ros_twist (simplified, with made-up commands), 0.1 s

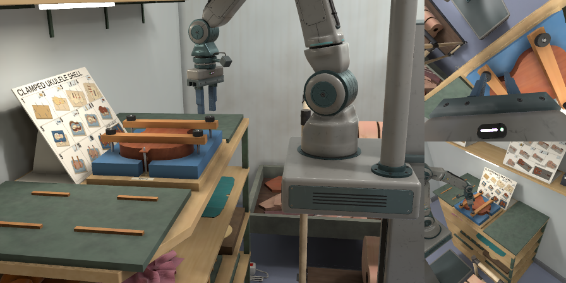R 412 -108 1040, 0 1 -100, 50 87 1, 40. Base. Camera 104 1244 1346, 20 -94 -28, -98 -20 -4

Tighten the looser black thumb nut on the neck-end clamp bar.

twist: {linear: {x: 0.004, y: -0.080, z: -0.005}, angular: {x: -0.02, y: 0.08, z: 1.08}}
gripper: {position: 0.040}
cmd_vel: {linear: {x: 0.000, y: 0.000}, angular: {z: 0.00}}
